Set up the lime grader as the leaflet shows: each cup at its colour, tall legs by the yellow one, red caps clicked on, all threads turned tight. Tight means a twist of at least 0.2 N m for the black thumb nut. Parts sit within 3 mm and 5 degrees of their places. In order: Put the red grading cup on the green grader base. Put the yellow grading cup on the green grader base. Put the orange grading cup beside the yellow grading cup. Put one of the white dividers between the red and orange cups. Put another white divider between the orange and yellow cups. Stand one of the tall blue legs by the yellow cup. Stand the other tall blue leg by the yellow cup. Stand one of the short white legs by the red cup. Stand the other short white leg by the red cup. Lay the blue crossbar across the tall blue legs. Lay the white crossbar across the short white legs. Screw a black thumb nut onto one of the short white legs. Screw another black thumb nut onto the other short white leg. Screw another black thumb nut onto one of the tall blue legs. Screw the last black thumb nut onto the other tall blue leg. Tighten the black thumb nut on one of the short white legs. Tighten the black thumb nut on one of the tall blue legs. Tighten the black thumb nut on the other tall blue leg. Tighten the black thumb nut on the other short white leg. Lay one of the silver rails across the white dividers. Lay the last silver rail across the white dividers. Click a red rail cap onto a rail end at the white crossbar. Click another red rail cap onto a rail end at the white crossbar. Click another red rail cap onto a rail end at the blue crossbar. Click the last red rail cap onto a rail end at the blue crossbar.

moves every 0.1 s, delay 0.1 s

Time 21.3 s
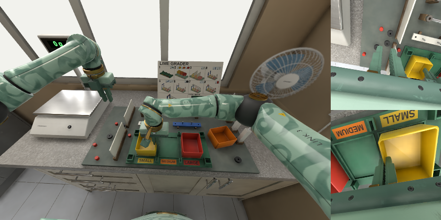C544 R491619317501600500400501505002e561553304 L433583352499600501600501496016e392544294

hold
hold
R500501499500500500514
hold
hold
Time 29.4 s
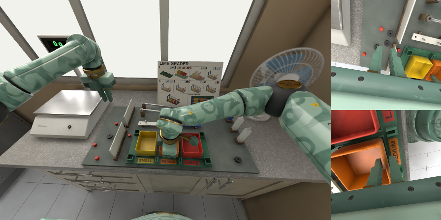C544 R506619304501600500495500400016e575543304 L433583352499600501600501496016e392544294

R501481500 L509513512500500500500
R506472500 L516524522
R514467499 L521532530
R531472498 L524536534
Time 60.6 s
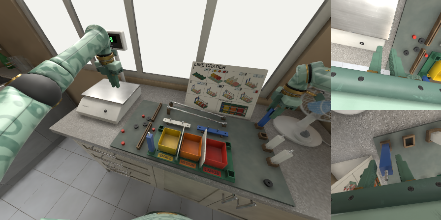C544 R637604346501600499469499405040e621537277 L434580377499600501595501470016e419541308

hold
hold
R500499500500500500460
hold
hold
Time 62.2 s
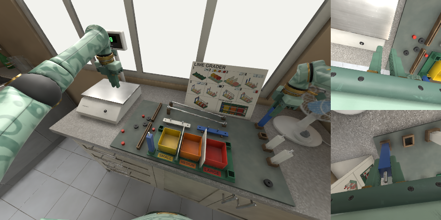C544 R637601346500600499469499405019e621536277 L434580377499600501595501470016e419541308

R481472498
R466481498
R452490497
R441495496
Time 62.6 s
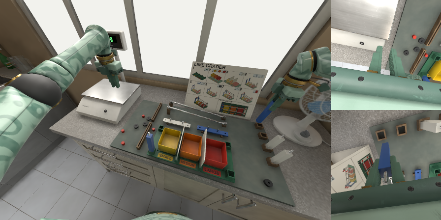C544 R627591346501600499469499405019e622530275 L434580377499600501595501470016e419541308

R436497496e495492504
R435498496
R436498496
R436499496
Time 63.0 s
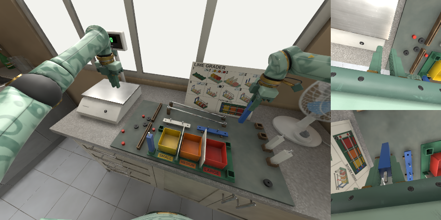C544 R600591345501600499469500405019e621528276 L434581377499600501595501470016e420541308

R436499497
R436498497
R436498496
R435498496
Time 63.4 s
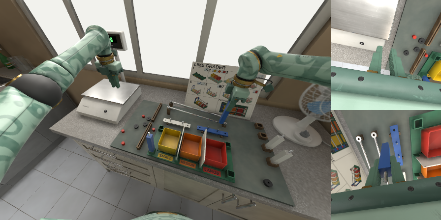C544 R573590344501600499469500405019e613527284 L434581377499600501595501470016e419541308

R436498496
R436498496
R437499496
R437498497500499500500
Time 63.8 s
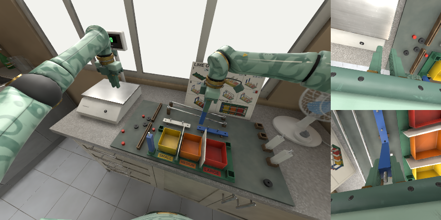C544 R546590343501600499469500405019e600526293 L434581377499600501595501470016e419541308

R437498497
R437498496
R436498496
R439498497
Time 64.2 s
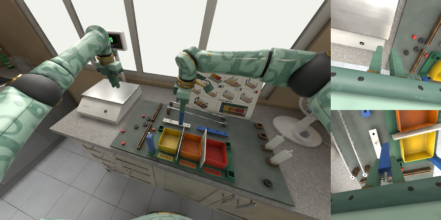C544 R519589342502600499469500405019e580526301 L434581377499600501595501470016e420541308

R446501497
R458505497
R474510498
R489513500
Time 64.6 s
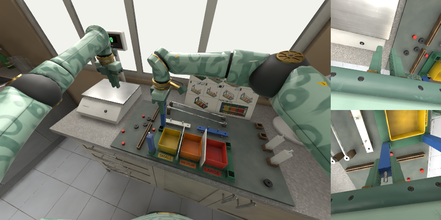C544 R498591341502600499470500405019e560528304 L434581377499600501595501470016e420541308

R498509500
hold
hold
hold
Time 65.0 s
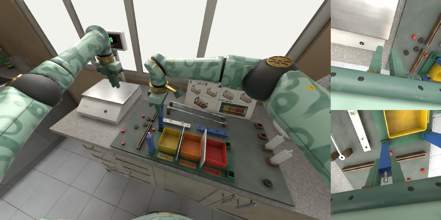C544 R497594341501600500469500405019e557530304 L434581377499600501595501470016e419541308

R501501500
R501503501501501501500
R501506500
R500509499500500500500
R500511500
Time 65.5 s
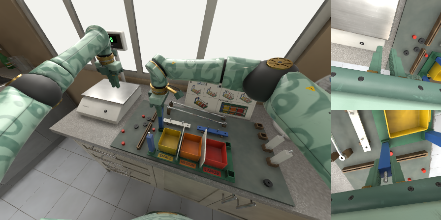C544 R497596342501600501469501405019e558531305 L434581377499600501595501470016e419541308

R500512500
R500511499
R500509499
R500505499
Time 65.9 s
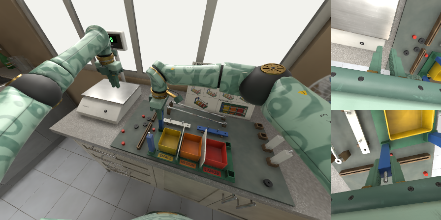C544 R497601342501600500469500405019e557534305 L434581377499600501595501470016e420541308

hold
hold
R500501500500500500513
hold
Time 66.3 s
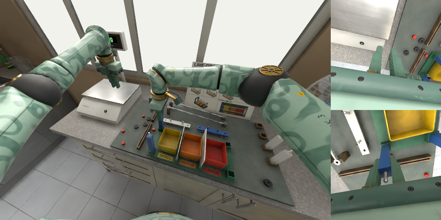C544 R497602342501600500469501405019e557535305 L434581377499600501595501470016e420541308

hold
hold
R500493499
R500483499
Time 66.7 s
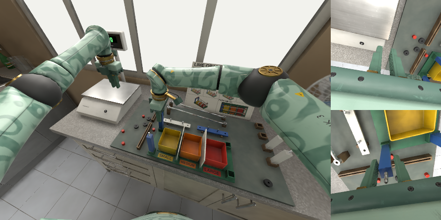C544 R497602342501600500469501405032e557535305 L434581377499600501595501470016e420541308

R500469499
R500456500
R500455500
R500466499
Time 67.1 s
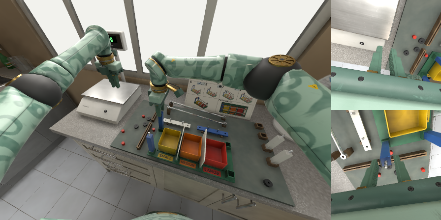C544 R497590342501600501469501405032e558528304 L434581377499600501595501470016e420541308

R500480499
R500491499
hold
hold
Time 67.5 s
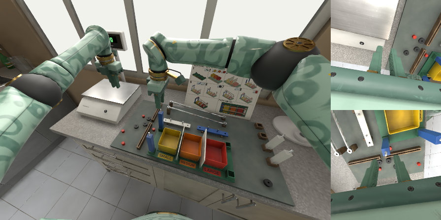C544 R497580342501600500469501405032e557522303 L434581377499600501595501470016e420541308

hold
B499499497
B497496486
B494493470
B490490454
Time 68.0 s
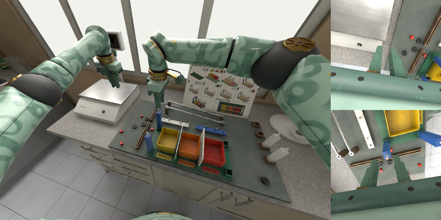C544 R497581342501600500469501405032e557522304 L434581377499600500595501470016e419541307

B487487442
B485485434
B484484429
B484484429
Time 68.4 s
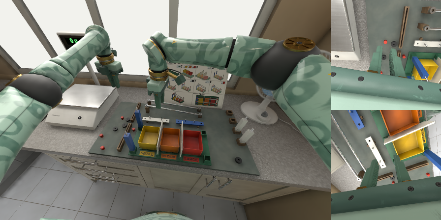C544 R497580342501600500469501405032e554522305 L434581377499600500595501470016e416541307

B485484432
B487486440
B489489451
B492492466
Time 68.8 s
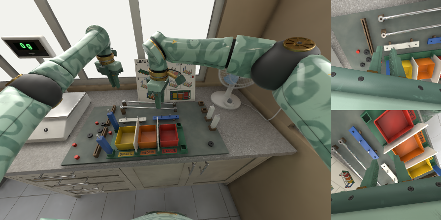C544 R496580342501600500469501405032e554522305 L434581377499600500595501470016e417541307

B496496483
hold
hold
hold
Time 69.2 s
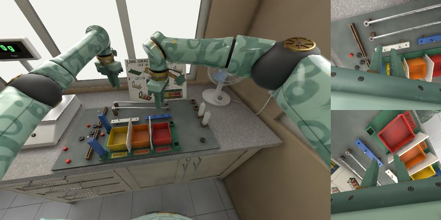C544 R497580342501600500469501405032e557522303 L434581377499600501595501470016e420541308

hold
R509501502500498500508
R517504507500496500500
R530508513500494500500
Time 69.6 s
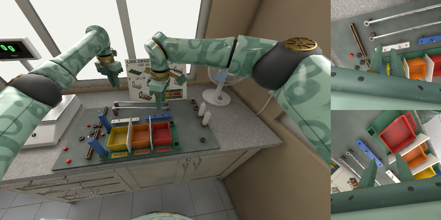C544 R499581343501600500471501404040e558522303 L434581377499600501595501470016e420541308

R541510518500492500500
R550512522500490500500
R553512523500489500500
R554513524500489500500
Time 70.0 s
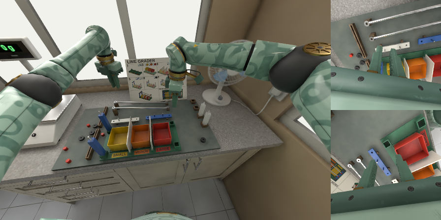C544 R517586350501600500483500401040e569524303 L434581377499600501595501470016e419541308

R553513524500489500500
R553513524500489500500
R553512523500489500500
R550512521500490500500
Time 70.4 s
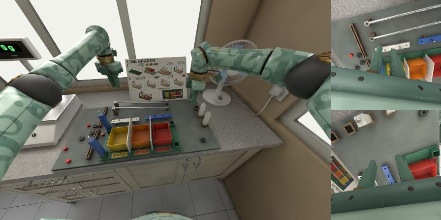C544 R540591360500600499500499400040e579528302 L434581377499600501595501470016e419541308

R544511519501491499500
R531508514501493499500
R519504509500496500500
R508502504500498500500
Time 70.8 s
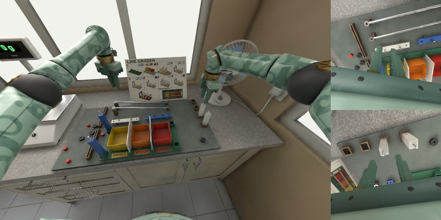C544 R556596367500600499512499401040e583531301 L434581377499600501595501470016e419541308

R503500501
hold
hold
R499506499
R499514499
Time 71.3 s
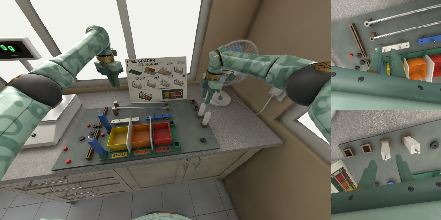C544 R558596368500600499513499401040e583532302 L434581377499600501595501470016e419541308

R499521499500501499500
R499524499
R499525499
R500524499
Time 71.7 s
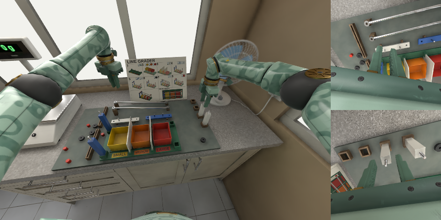C544 R557604368501600499512499401040e582536302 L434581377499600501595501470016e419541308

R500519500
R500514500
hold
R500502499
